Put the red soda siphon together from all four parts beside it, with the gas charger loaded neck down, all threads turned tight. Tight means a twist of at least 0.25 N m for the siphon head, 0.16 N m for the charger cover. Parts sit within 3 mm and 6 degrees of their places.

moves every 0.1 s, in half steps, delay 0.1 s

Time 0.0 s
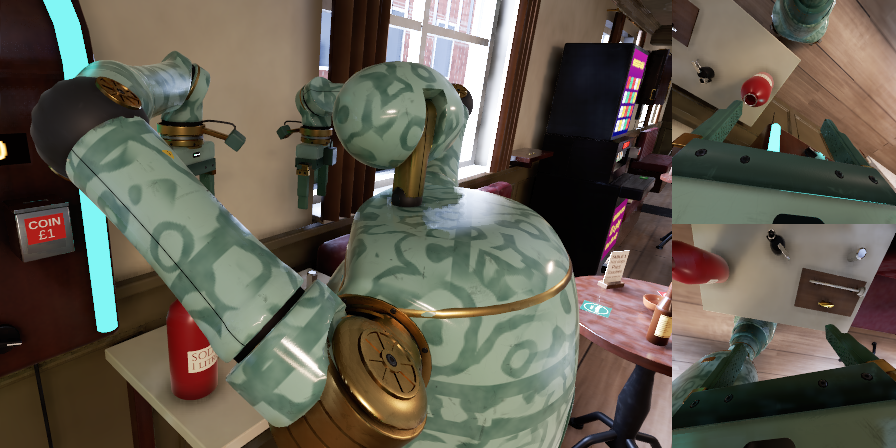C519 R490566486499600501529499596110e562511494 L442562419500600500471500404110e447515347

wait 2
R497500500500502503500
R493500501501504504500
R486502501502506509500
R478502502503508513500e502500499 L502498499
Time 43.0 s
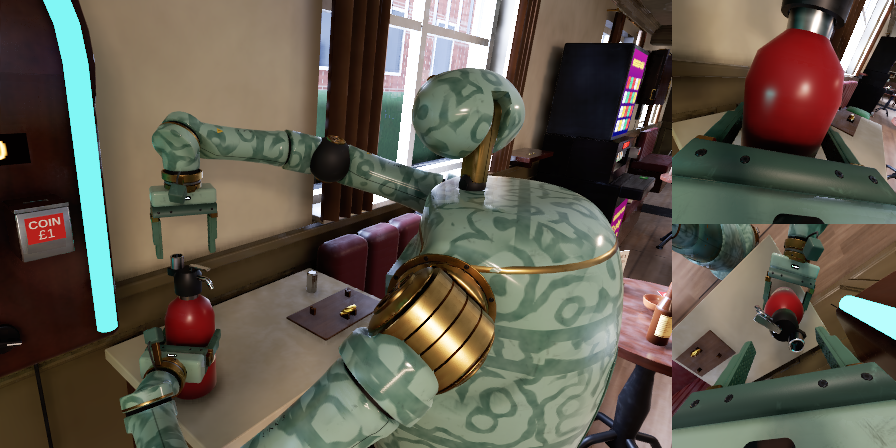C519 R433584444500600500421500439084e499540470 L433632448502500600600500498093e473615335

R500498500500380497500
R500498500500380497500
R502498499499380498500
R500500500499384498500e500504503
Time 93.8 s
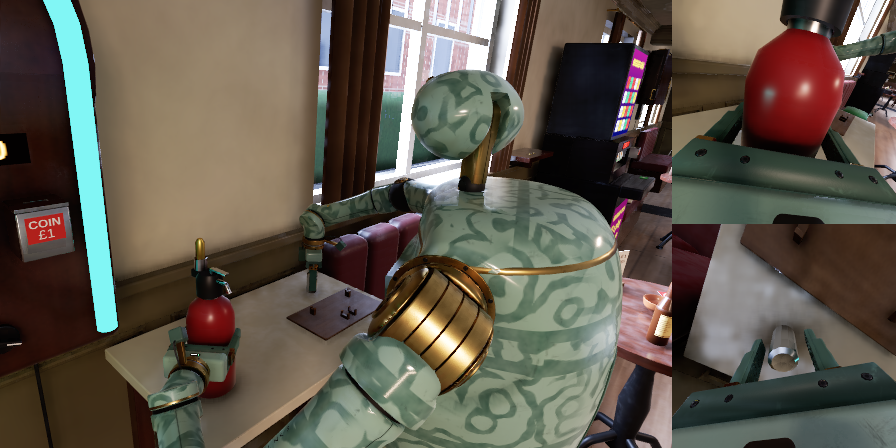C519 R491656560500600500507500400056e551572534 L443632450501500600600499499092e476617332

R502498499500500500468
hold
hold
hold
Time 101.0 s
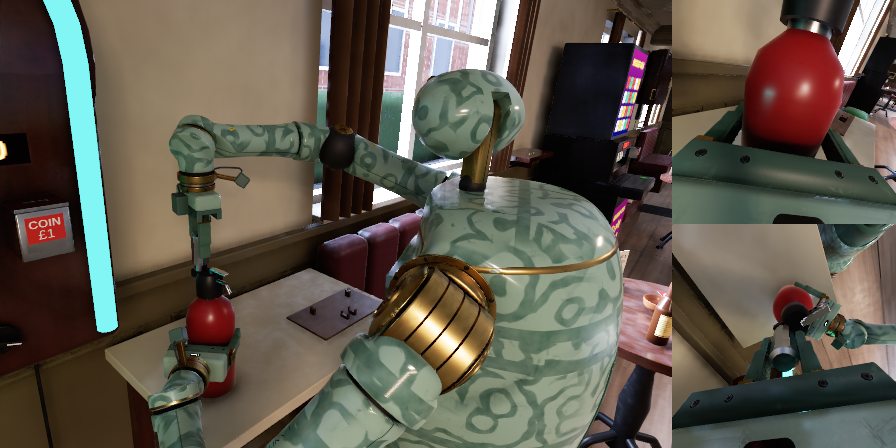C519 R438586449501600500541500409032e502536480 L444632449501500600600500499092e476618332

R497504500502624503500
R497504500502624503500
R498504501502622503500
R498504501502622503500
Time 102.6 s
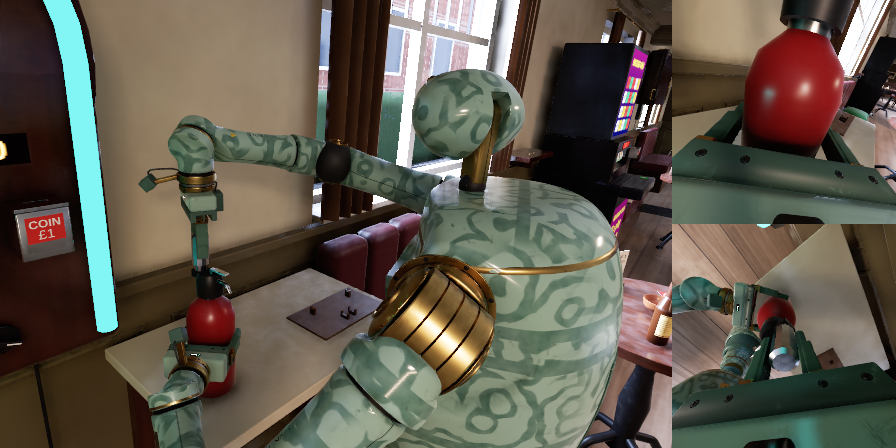C519 R438586450501600500459501591032e500543482 L444632449501500600600500499092e476617332

hold
hold
R500500500501500502516
hold
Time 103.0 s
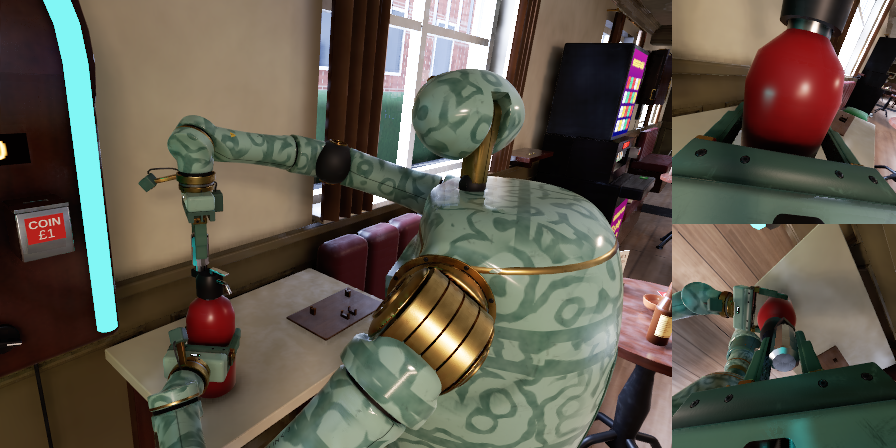C519 R438586449501600500460500592032e500543481 L444632449501500600600500499092e477618332

hold
hold
R500498500501496502500
R500498500500476500500
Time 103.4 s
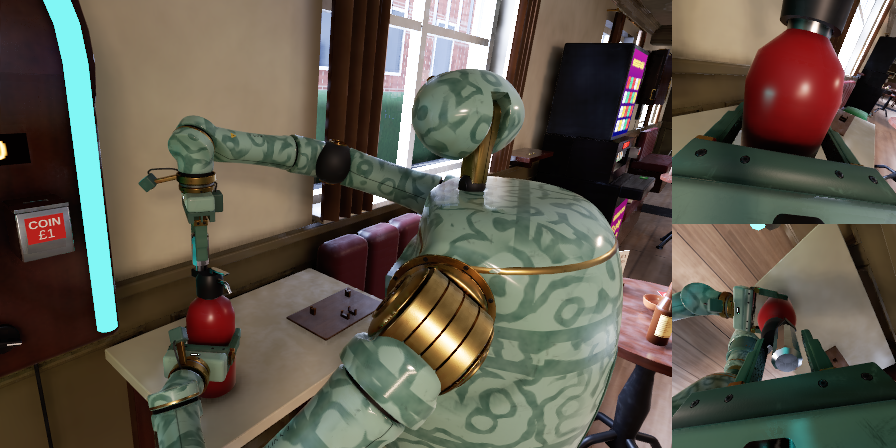C519 R438586449500600501459499591048e500543481 L444632450501500600600499499092e476617332

R501500502500450500500
R501500502500416497500
R501500502500392497500
R500500500500382497500
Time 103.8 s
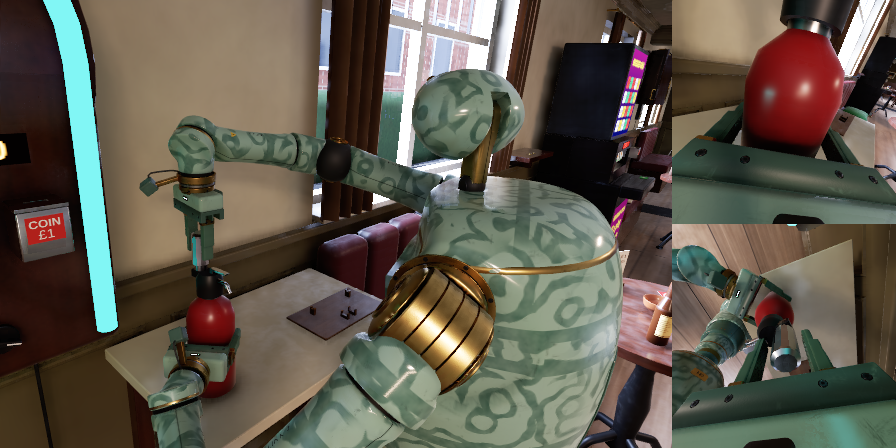C519 R438586449500600500418500557048e501542481 L443632450501500600600499499092e476617332

R500498500500380497500
R500498500500378497500
R503500500499378498500
R501500502499378498500
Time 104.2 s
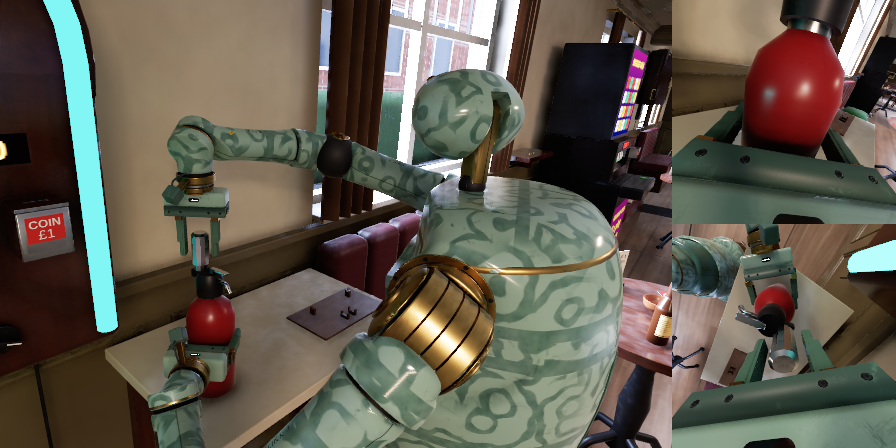C519 R438586449501600501401501485048e501540481 L443632450501500600600499499092e476617332

R501498502502376499500
R502498499502378499500
R503500500500378497500
R501500502500378497500
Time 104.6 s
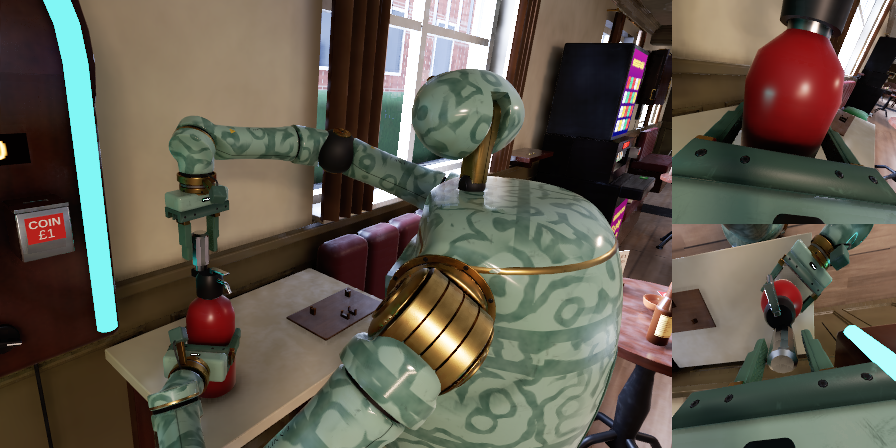C519 R438586449500600501449501414048e502537481 L443632450501500600600499499092e476617332

R501500502500378497500e500498500
R500500500500378497500
R500500500500378497500
R500498500500378497500
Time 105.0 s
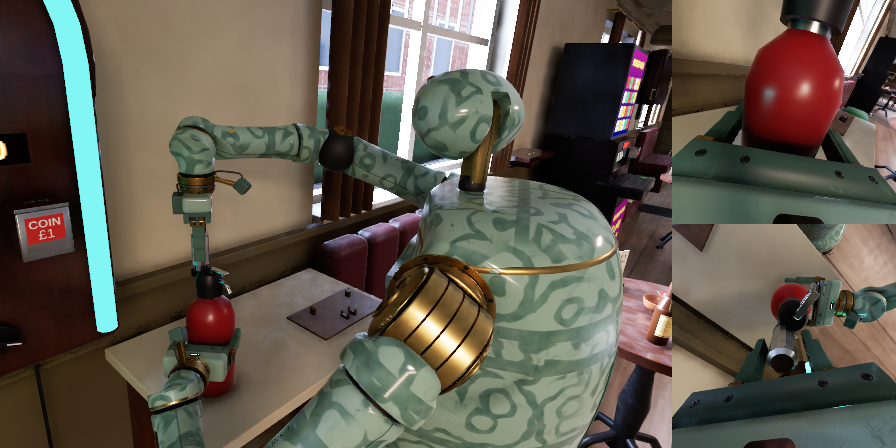C519 R438587449500600501535501406048e502536481 L443632450501500600600499499092e476617332

R501498502500378497500
R503498500499378496500
R501500502499378496500
R500500500499378498500
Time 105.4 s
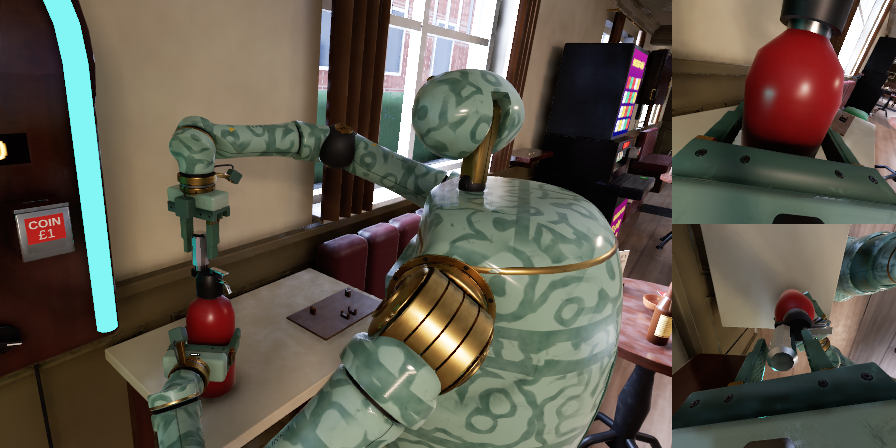C519 R438586449500600501597500477048e503535480 L443632450501500600600499499092e476617332

R500500500499378498500
R503498500500380497500
R501498502500386497500
R500498500500408497500
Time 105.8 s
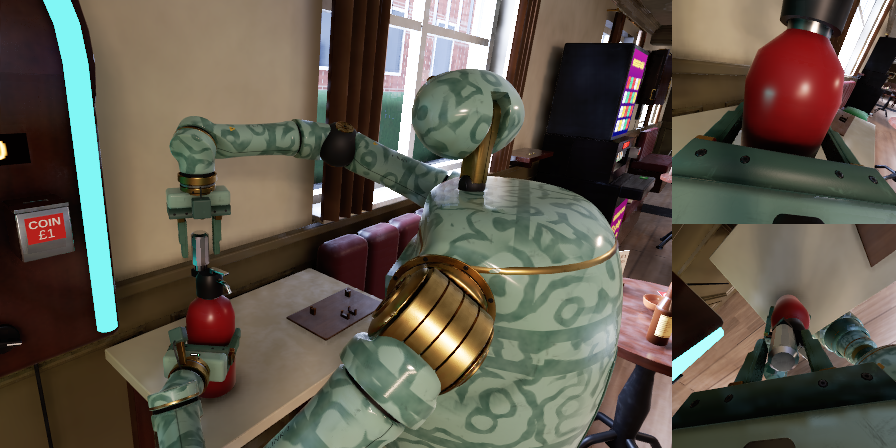C519 R438586450500600500581500559048e503533480 L443632450501500600600499499092e476617332

R500500500500434497475
R502500499500464500500
hold
hold
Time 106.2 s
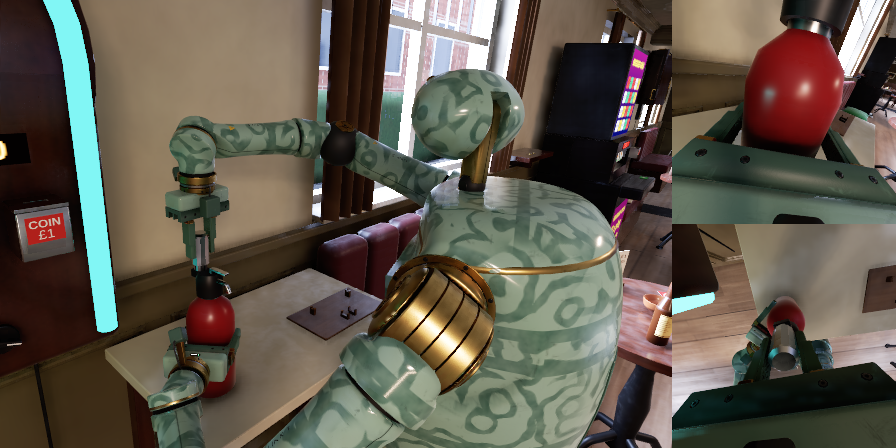C519 R438586450499600500559500581033e503533480 L443632450501500600600500499092e476617332

R501500502502506499500
R503500500502528499500
R503500500500556500500
R503500500501588502500
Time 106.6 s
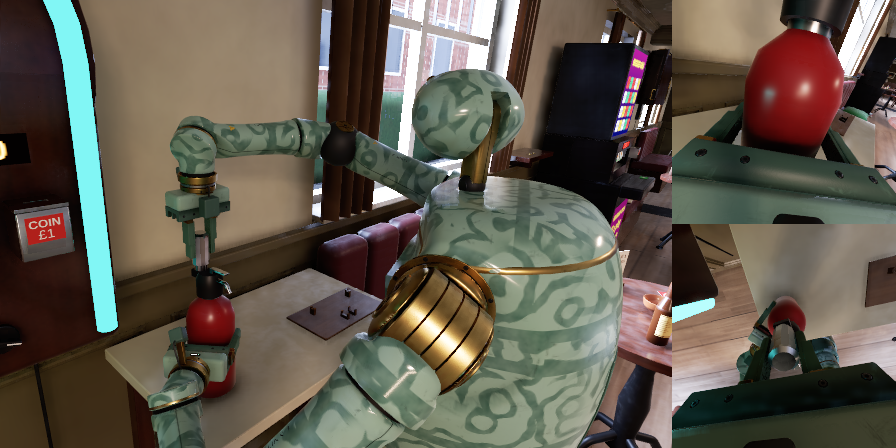C519 R438586450500600500569500572032e503533480 L443632450501500600600499499092e476617332

R500500500501610502500e498510501
R500500500501618502500
R500500500500620503500
R503500500500620503500
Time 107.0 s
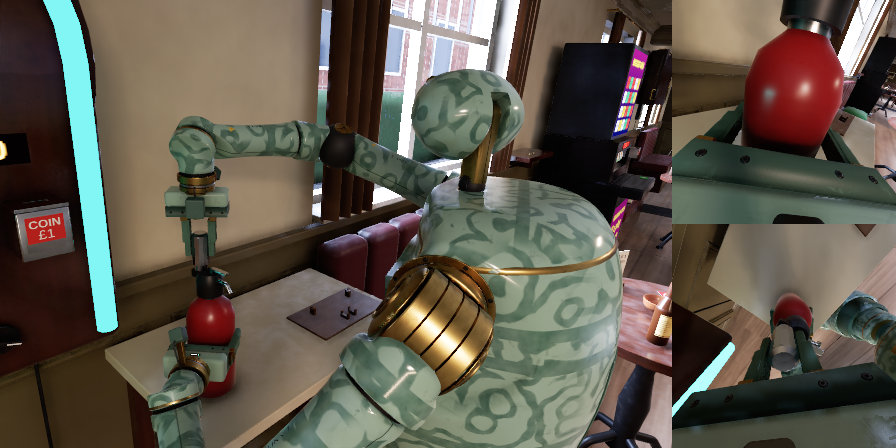C519 R438586450500600500600500492032e503535480 L444632450502500600600500498092e476617332

R503500500501620504500
R500500500502622503500 L502504499500500500500
R498500501502622503500
R498500501502624503500
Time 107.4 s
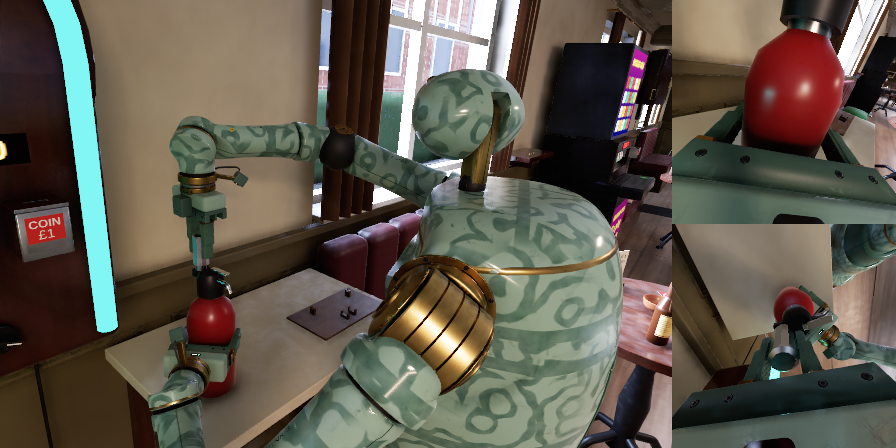C519 R438586449501600500558499419032e502536480 L444632450502499600600500498092e476618332

R501500502501620504500 L500504500
R500500500502622503500
R500500500502622503500
R500500500504622505500e495512504
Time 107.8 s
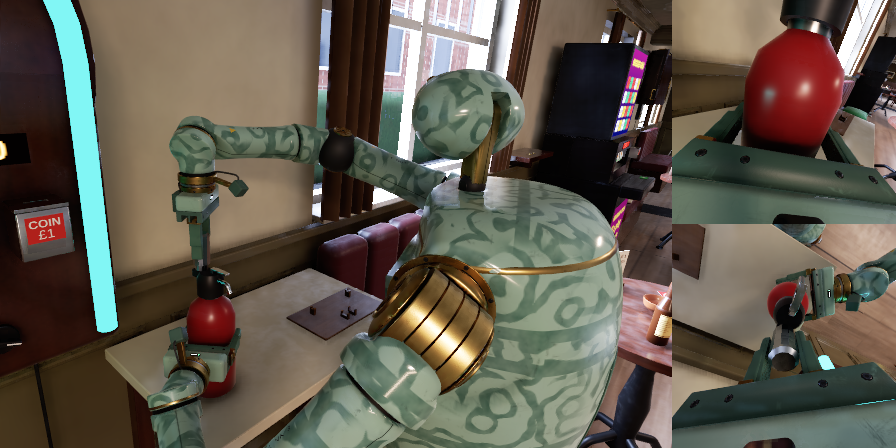C519 R438587449501600499486499401032e502537481 L444632450502499600600500498092e476618332

R500500500504622505500
R500500500502620503500
R500500500501622502500 L500504500
R502498499501620502500
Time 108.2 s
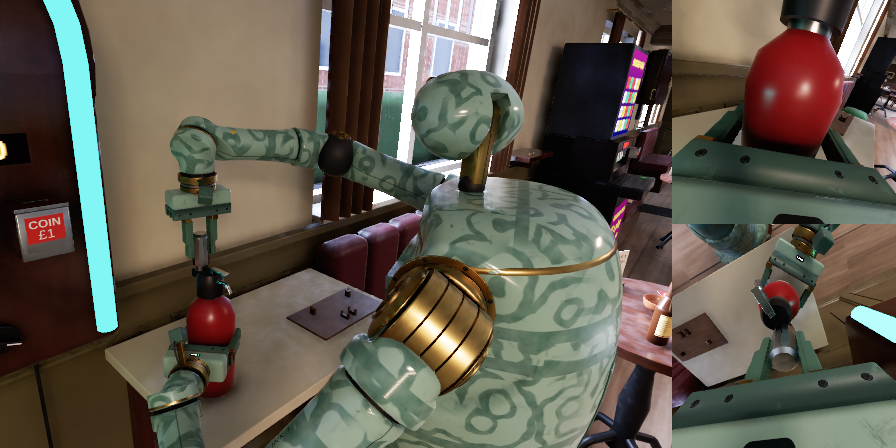C519 R438587450500600500410500457032e502539482 L444631450502499600600500498092e476618332

R500498500501620502500
R500498500501620502500
R500498500502622503500
R502498499502620503500
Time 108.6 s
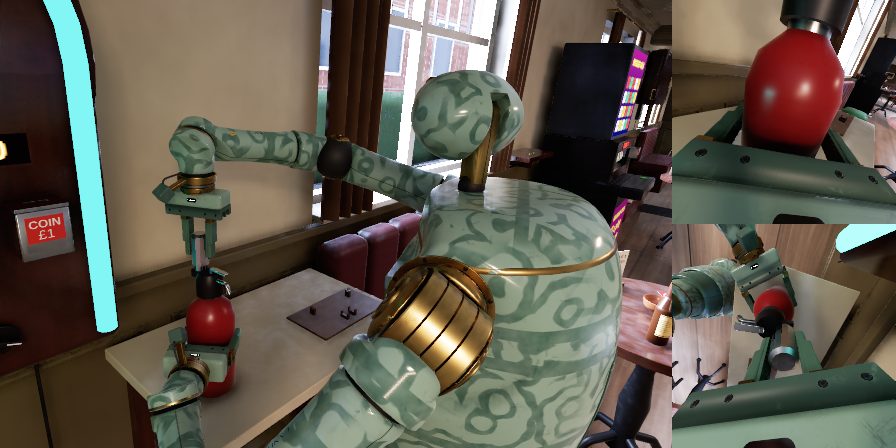C519 R438587450500600500409500542032e501541482 L443631450502499600600499498092e476618332

R500498500501614504500
R500498500500594503500
R500498500501568502500
R500498500501536502500
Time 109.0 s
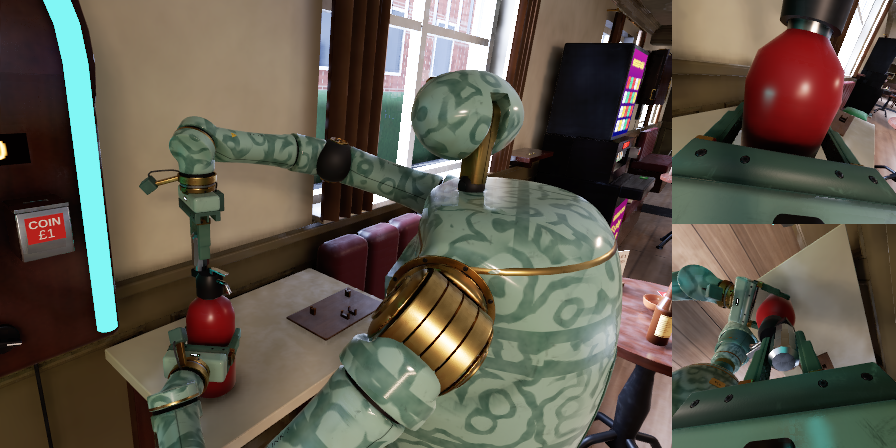C519 R438587450501600500451501587032e501543482 L443632450502499600600500498092e476618332

hold
R500498500501502502500
hold
hold
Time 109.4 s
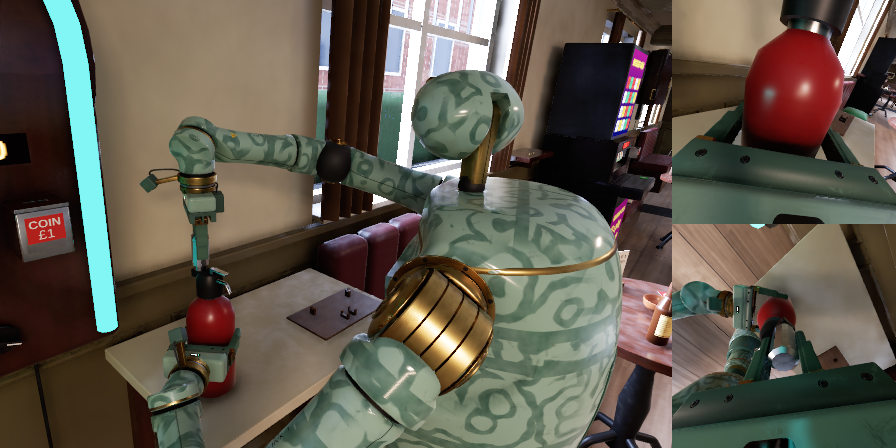C519 R438587450501600500460501592032e501543482 L443632450502499600600500498092e476618332

R500498500501500502516
hold
hold
hold
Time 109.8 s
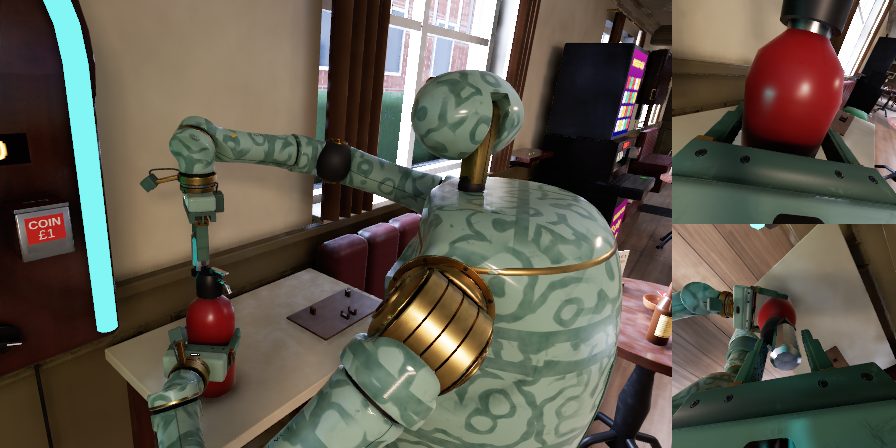C519 R438587450500600500460500592048e501543482 L443632450502500600600499498092e476618332

R500500500501496502500
R500500500500476500500
R500498500502450499500
R500498500502418499500
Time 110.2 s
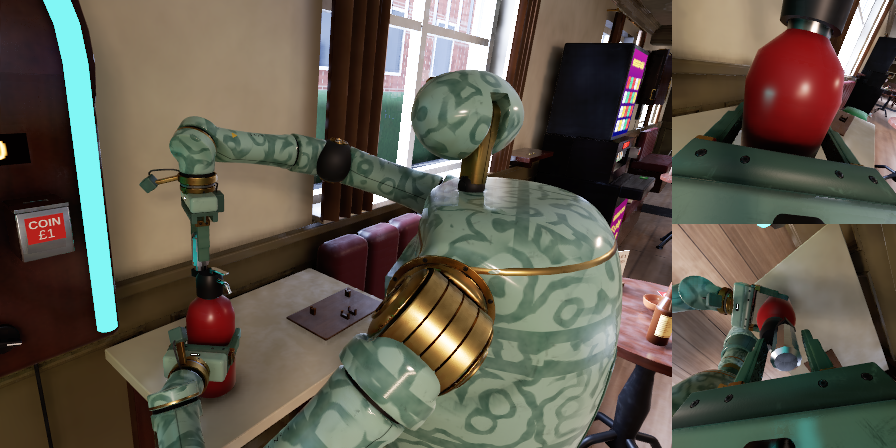C519 R438587450500600500445500583048e501542482 L443632450502500600600499498092e476618332

R502500499500392497500
R503500500500380497500
R501500502500376497500
R501498502500376497500e503494500
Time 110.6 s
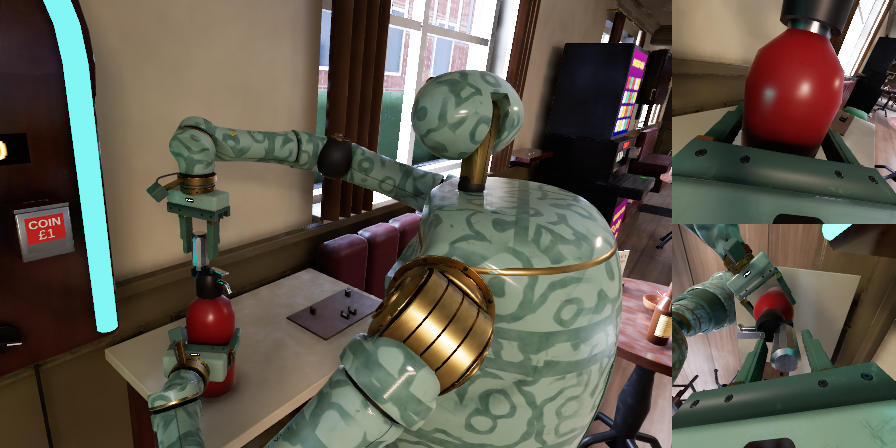C519 R438587450500600501401500517048e501540482 L443632450502500600600499498092e476618332

R500498500500378497500
R502500499500378497500
R502500499500378497500
R500498500499376498500
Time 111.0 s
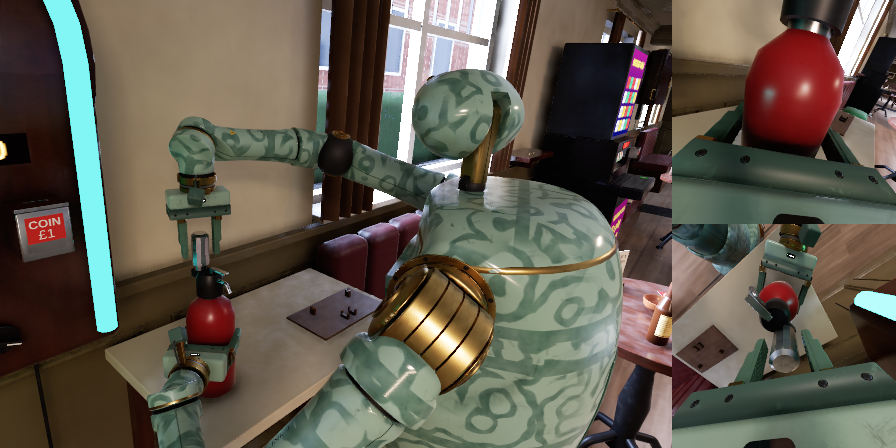C519 R438587450500600501424501435048e502538481 L443632450502500600600499498092e476617332

R500498500499378498500
R501498502499378498500
R502500499502380499500
R500500500502380499500
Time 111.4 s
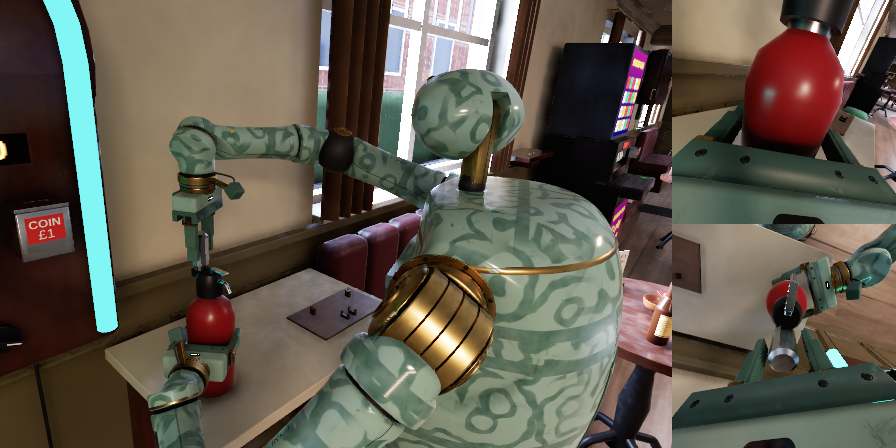C519 R438587450500600500502500400048e502536481 L443632450502500600600499498092e476617332

R500500500500378497500
R501498502500376497500
R503498500500378497500
R500498500500380497500
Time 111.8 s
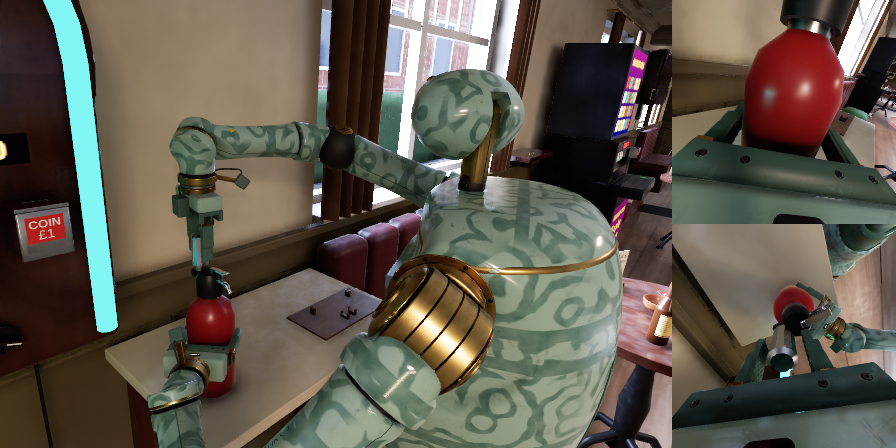C519 R438587450500600501579501438048e503535480 L443632450502500600600499498092e476618332

R500500500500380497500
R500500500500378497500
R503500500499378496500
R500498500500378497500e501502502
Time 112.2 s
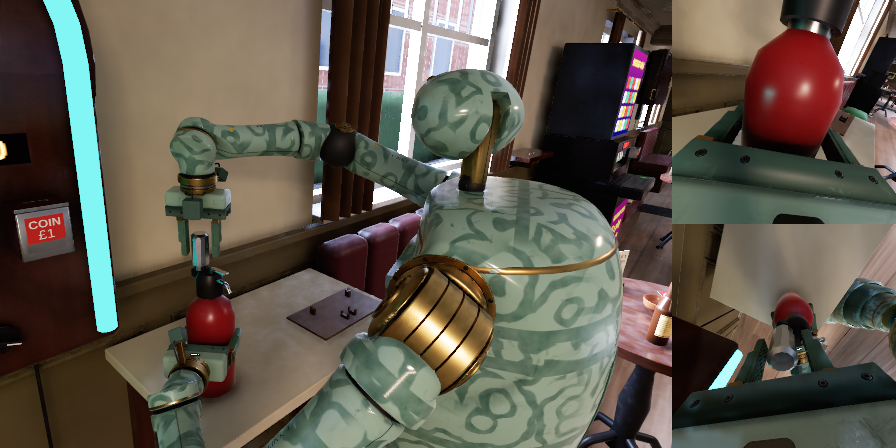C519 R438587450500600501600500509048e503534480 L443632450502500600600499498092e476618332

R500498500500384497500
R500500500500408497500
R502500499499434498475
R502498499500466500500
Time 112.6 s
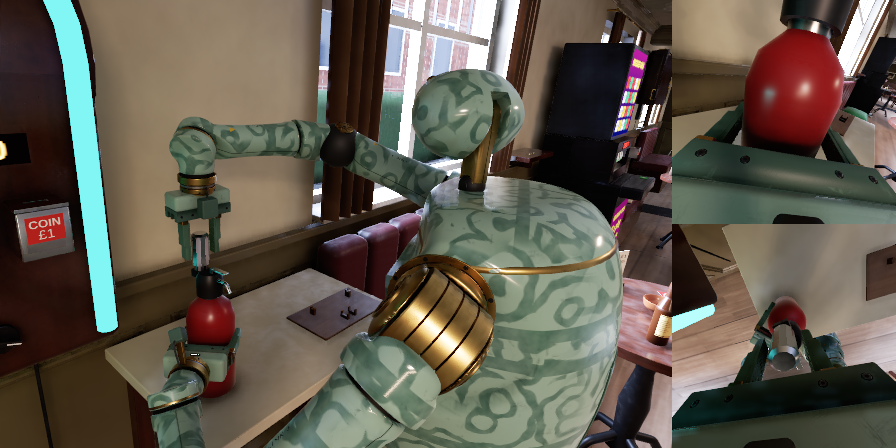C519 R438587449500600501564500577036e503534480 L443632450502500600600499498092e476617332

R501498502500488500500
hold
R500498500500506500500
R502498499500528500500
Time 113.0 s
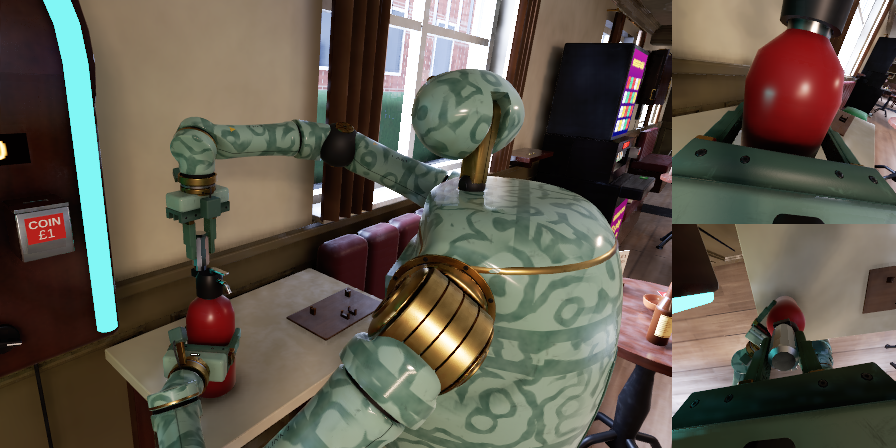C519 R438587450500600500559500580032e503534480 L443632450502500600600499498092e476618332

R503498500500556500500
R501498502501588502500
R500498500501608502500
R500498500501618502500
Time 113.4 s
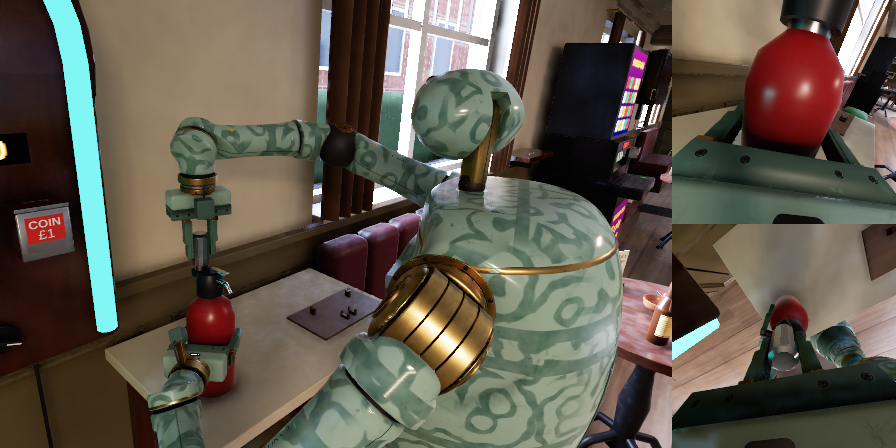C519 R438587449500600500594500535032e503534480 L443632450502500600600499498092e476617332

R501498502501622502500
R503498500501622504500
R503498500501622504500
R500498500502620503500
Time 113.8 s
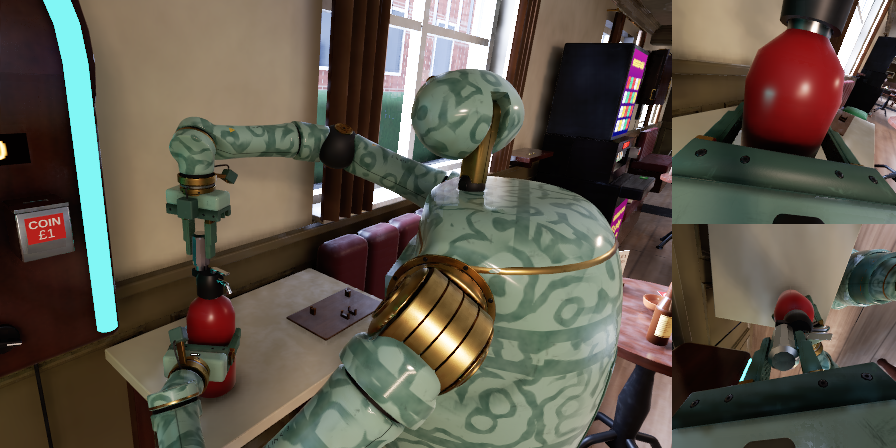C519 R438587449500600500587500450032e503535481 L444631450502500600600500498092e476618332

R498500501502620503500
R500498500502620503500e497510502
R501498502501622504500
R501498502501620504500
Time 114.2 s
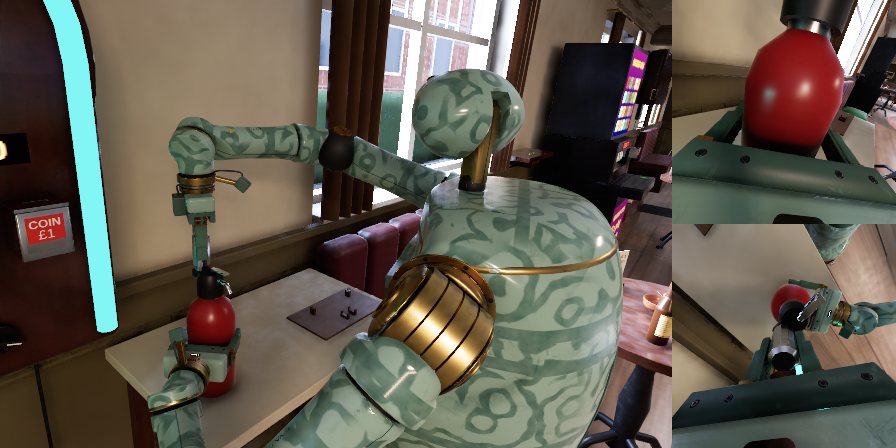C519 R438587449501600500529499404032e502536481 L444631450502499600600500498092e477618332

R500498500502620503500
R500498500504622502500
R500498500502622503500
R501498502502622503500
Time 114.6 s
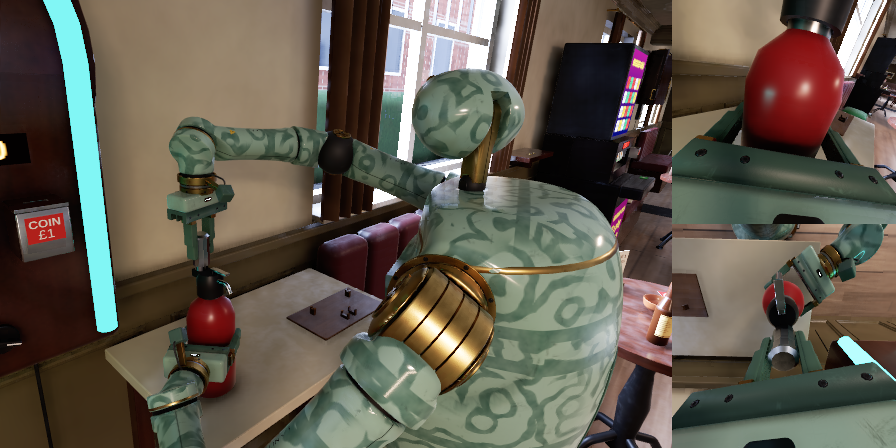C519 R438587450501600499445499416032e502538481 L444631450502499600600500498092e477618332

R502498499502620503500
R502498499504622502500
R502498499501620502500
R500498500501620502500
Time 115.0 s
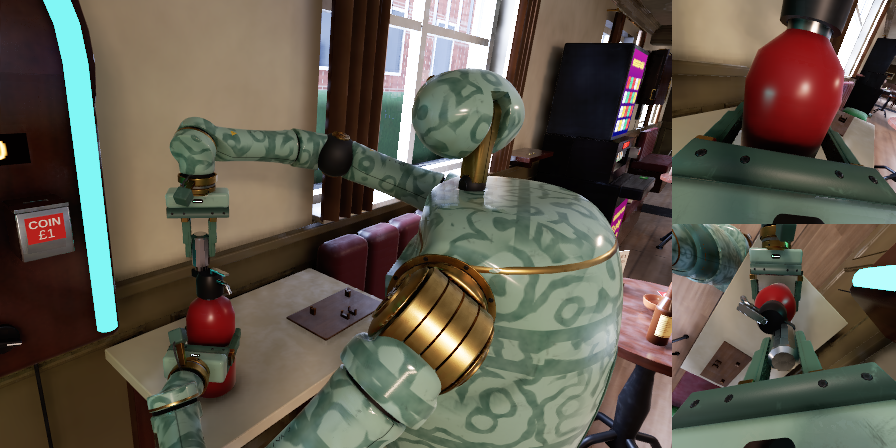C519 R438587449500600500401500488032e502539482 L444631449502499600600500498092e477618332

R500498500501622502500
R502498499501622502500
R502498499502616503500e495516504
R500498500502594503500
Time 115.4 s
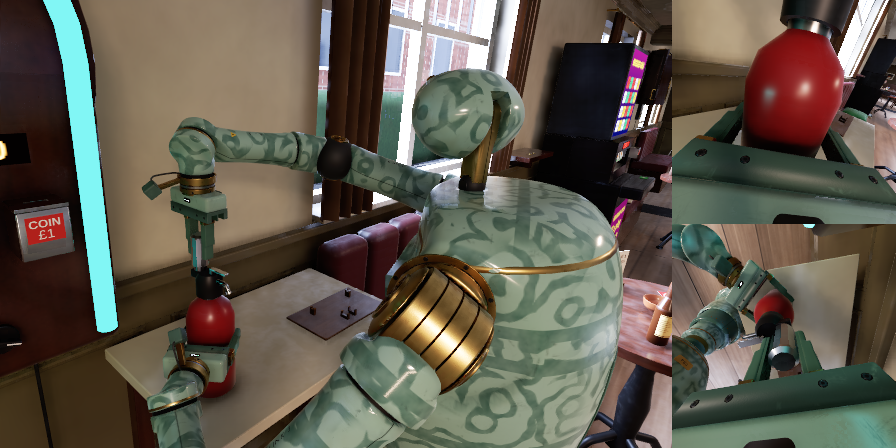C519 R438587449500600500433500575032e501542482 L443631449502499600600500498092e477618332

R498498501501568502500
R500498500501536502500
hold
hold
